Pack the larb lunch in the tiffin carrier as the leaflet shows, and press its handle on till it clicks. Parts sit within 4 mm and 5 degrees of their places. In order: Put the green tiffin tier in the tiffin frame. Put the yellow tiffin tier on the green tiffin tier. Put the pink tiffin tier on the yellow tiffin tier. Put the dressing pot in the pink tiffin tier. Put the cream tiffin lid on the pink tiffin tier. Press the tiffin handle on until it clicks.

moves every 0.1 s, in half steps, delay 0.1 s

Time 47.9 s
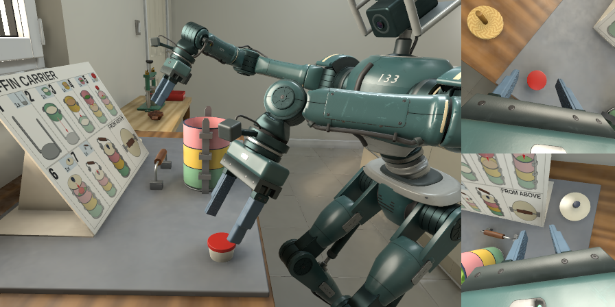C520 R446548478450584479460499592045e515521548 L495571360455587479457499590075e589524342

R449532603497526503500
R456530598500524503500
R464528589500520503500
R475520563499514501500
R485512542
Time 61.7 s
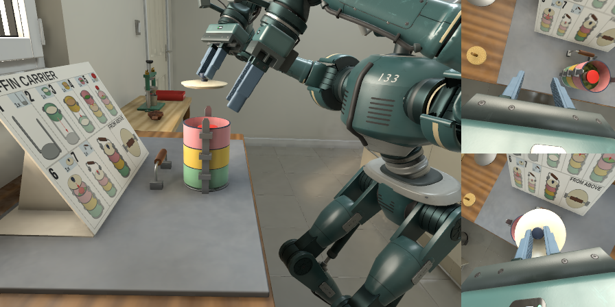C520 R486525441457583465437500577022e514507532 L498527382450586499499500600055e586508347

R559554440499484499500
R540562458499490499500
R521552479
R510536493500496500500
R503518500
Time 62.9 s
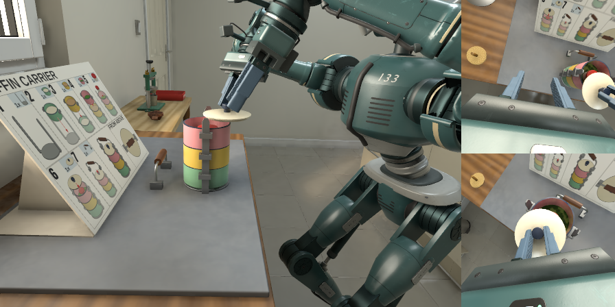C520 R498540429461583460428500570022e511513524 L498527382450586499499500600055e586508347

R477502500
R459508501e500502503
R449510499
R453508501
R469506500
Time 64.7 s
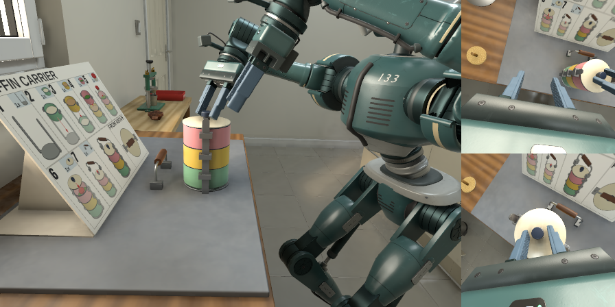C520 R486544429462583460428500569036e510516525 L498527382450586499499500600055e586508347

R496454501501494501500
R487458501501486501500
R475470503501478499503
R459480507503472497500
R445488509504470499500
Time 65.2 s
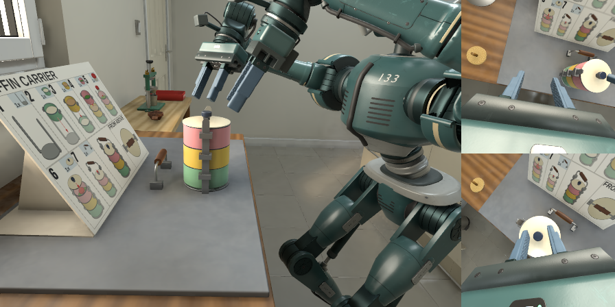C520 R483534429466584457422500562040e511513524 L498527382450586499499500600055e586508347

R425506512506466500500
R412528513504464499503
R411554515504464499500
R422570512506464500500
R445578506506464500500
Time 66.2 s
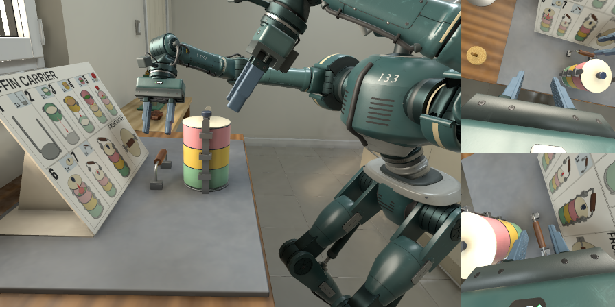C520 R457559432498588452400500506042e509528513 L498527382450586499499500600055e586508347

R506518497
R501506499
hold
hold
hold
R500510503
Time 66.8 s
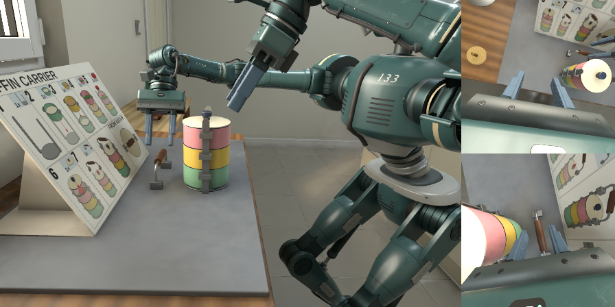C520 R458564432500588453400500500042e508530512 L498527382450586499499500600055e586508347

R500524506500498500494
R500540506
R500548503500500500493
R500542503
R499532501
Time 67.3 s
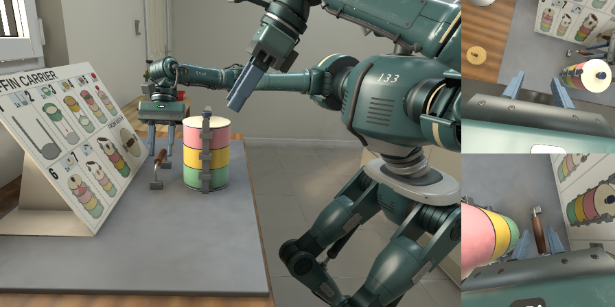C520 R459573433500588453400500500033e508534514 L498527382450586499499500600055e586508347

R500518500
hold
R500500500
R499498501500500500467
hold
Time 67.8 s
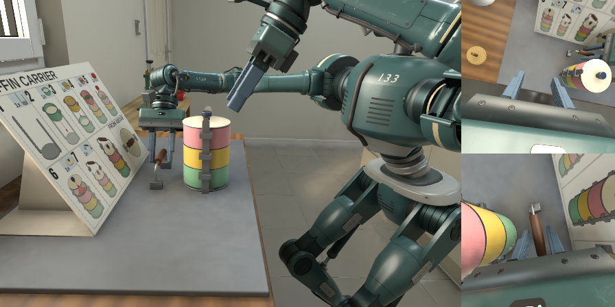C520 R458576433500588453400500500033e508536514 L498527382450586499499500600055e586508347

hold
hold
hold
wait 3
R501488499
R501474499
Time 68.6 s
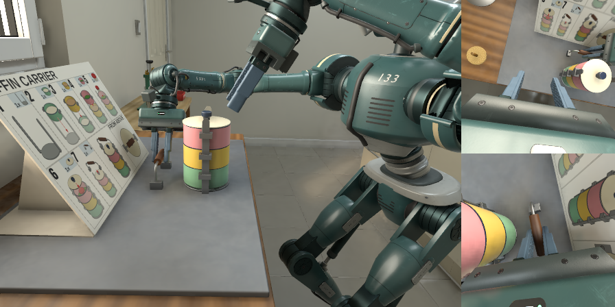C520 R458576433500588453400500500018e508536514 L498527382450586499499500600055e586508347

R501448499
R500426500
R503406500
R507398499499498501500
R516394496
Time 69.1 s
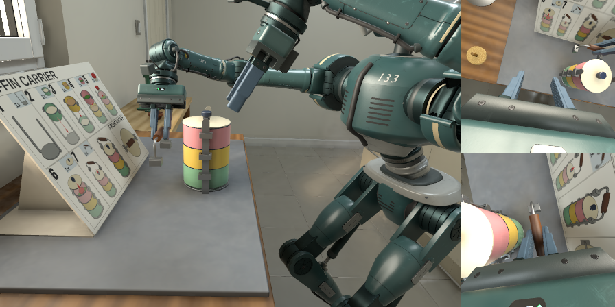C520 R459558433500588453400500500018e509529513 L498527382450586499499500600055e586508347

R526396495
R540402492
R555412488
R565432487500498500500
R565452487
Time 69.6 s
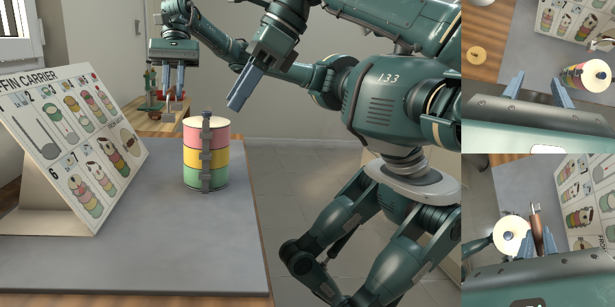C520 R469533431500588453400499499018e510516511 L498527382450586499499500600055e586508347

R550472491
R530486493
R516494496
R509496497
hold
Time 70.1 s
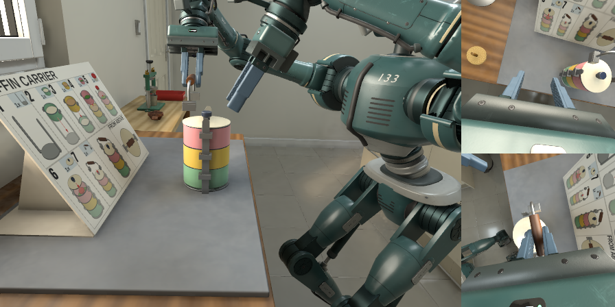C520 R478528429500588453400499498018e511513514 L498527382450586499499500600055e586508347

hold
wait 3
R507502499
R517504500
R528506500
R537508500
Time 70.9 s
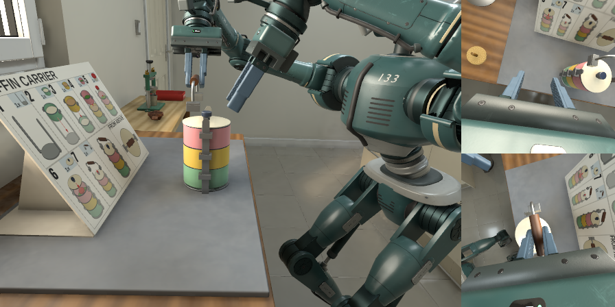C520 R481528429500588453400499498018e511513515 L498527382450586499499500600055e586508347

R533508499
R523506500
R511506500
R504510499
R500518500
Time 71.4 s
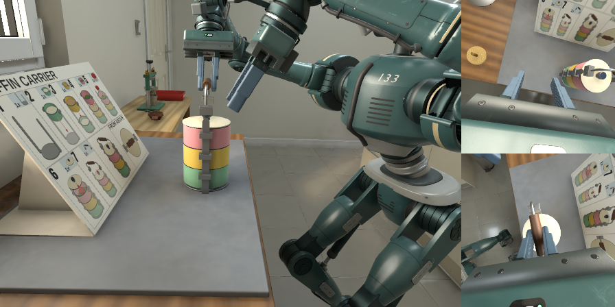C520 R487530429500588453400499498018e510515518 L498527382450586499499500600055e586508347

R500522500
R500514500
hold
hold
R499506501
R499512501
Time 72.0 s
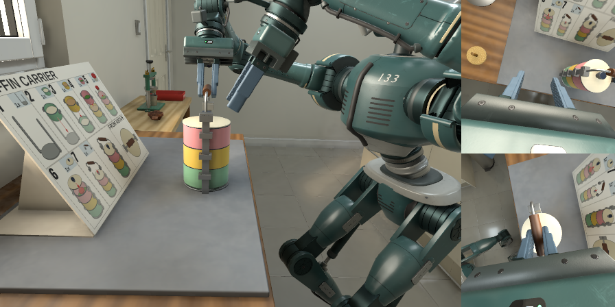C520 R487533428500588453400499498018e510517519 L498527382450586499499500600055e586508347

R500516500
R500518500
R500524500
R499532501
R497538500
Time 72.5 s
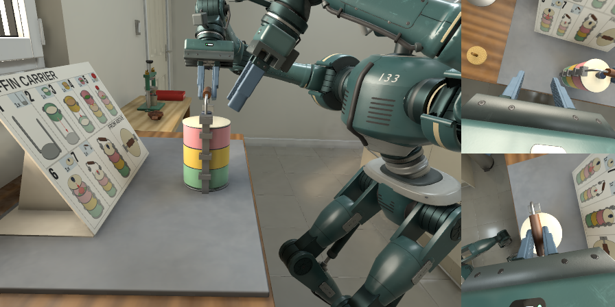C520 R487535429499588452400498498018e510518520 L499527382450586499499500600055e586508347

R499544501
R499550501
R497554503
R497556503
hold
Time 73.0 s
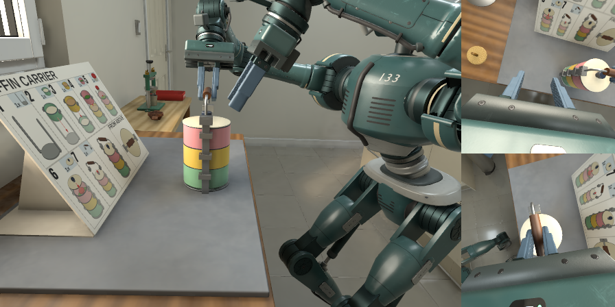C520 R487535428498586449400497498018e509519521 L499527382449586499499500600055e586508347

hold
hold
R500538503
R500522503
R501512501
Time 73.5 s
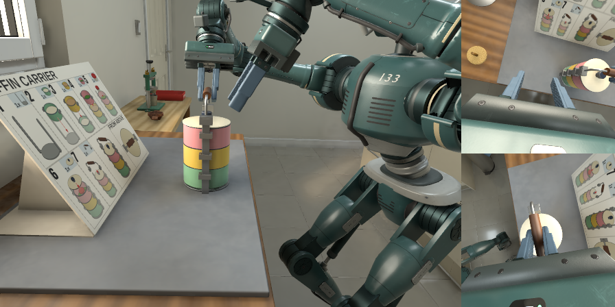C520 R487536428498586450400497498018e509519521 L499527382449586499499500600055e586508347

R501502501
R501496501
R501492501
hold
hold
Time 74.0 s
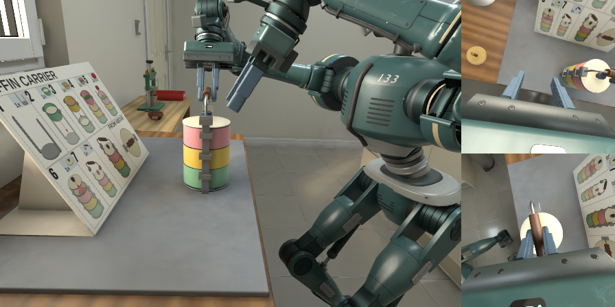C520 R487536428500588452400499498018e510518520 L498527382450586499499500600055e586508347

R501496501
R501500501500500500518
hold
hold
hold
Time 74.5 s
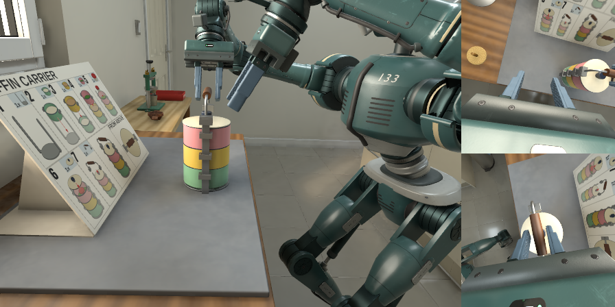C520 R487535428500588452400499498036e510518520 L498527382450586499499500600055e586508347

R500502500
R500492500
R500478500
R501458501
R504444504500500500506
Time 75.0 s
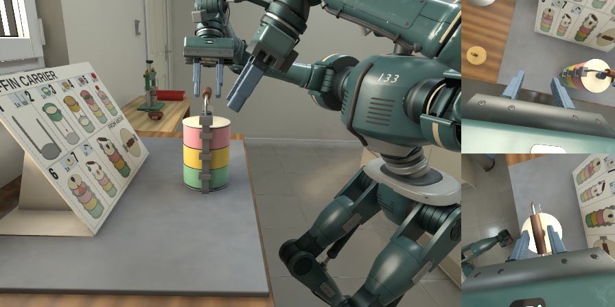C520 R487532429500588452400499498036e510517519 L498527382450586499499500600055e586508347

R514436520
R528436537500500500513
R539442557e511468545
R547452568500500500504
R546462570
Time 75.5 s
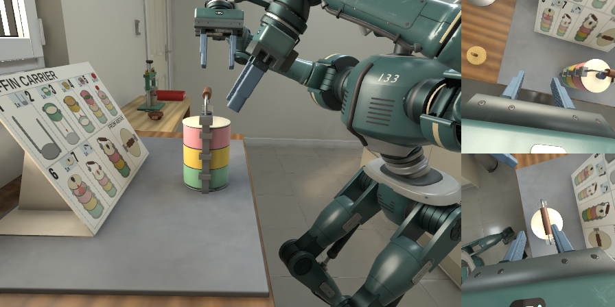C520 R493517438500588453400499499055e512509523 L498527382450586499499500600055e586508347

R542472563
R532482544
R519488526
R508494511
hold
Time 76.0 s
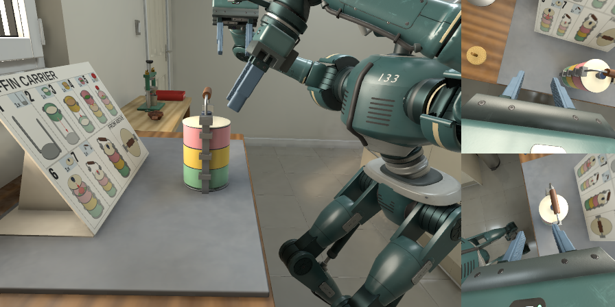C520 R501511450500588452400499499055e515507535 L498527382450586499499500600055e586508347

hold
hold
hold
R500502500
hold
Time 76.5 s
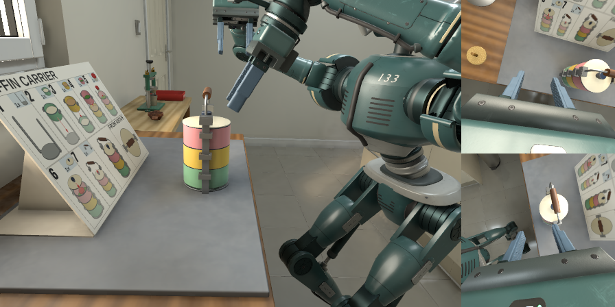C520 R502511450500588453400499499055e515507535 L498527382450586499499500600055e586508347

hold
hold
hold
hold
hold
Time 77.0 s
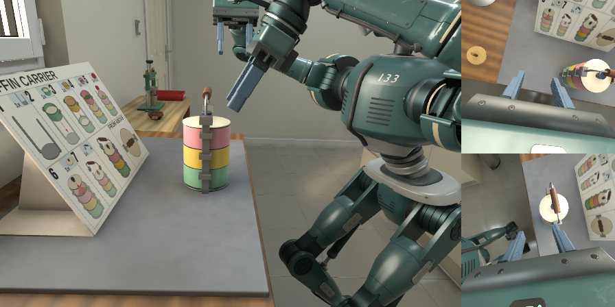C520 R502511450500588453400499499055e515507535 L498527382450586499499500600055e586508347

done
